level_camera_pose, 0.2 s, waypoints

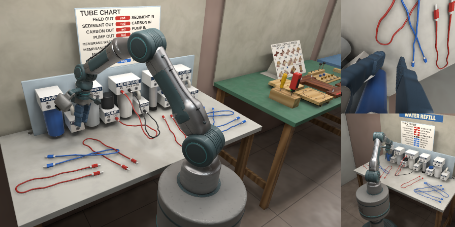R -397 662 1049, -20 97 -14, -27 -19 -94, 32. Base. Camera 796, 3 49 87, 100 -6 0
R401666512480597486473481406032 B500500500

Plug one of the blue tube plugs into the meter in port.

R390672501481596478488476404032
